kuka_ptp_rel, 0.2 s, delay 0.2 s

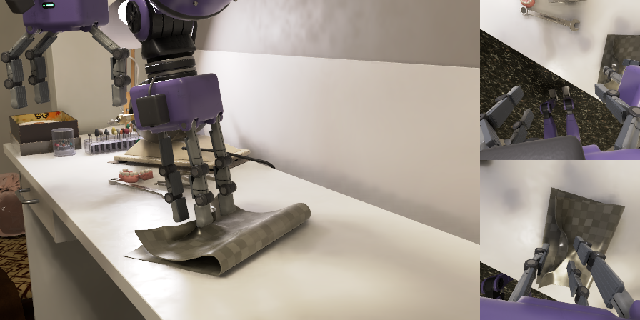R joints -24 133 47 111 102 -69 -117, 525 -294 790, -4 -16 -99, -23 -96 16, 44. L joints 131 39 -70 94 98 -97 85, 553 -108 915, 0 0 -100, 0 -100 0, 128. Torso joints 260. Camera -235 -610 1025, 93 31 -21, 31 -95 -4

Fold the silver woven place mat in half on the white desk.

R: PTP_REL {A1 -0.68, A2 -0.87, A3 0.67, A4 0.21, A5 1.05, A6 2.70, A7 -0.90}
L: PTP_REL {A1 -0.03, A2 0.05, A3 0.01, A4 0.01, A5 0.00, A6 0.01, A7 -0.04}
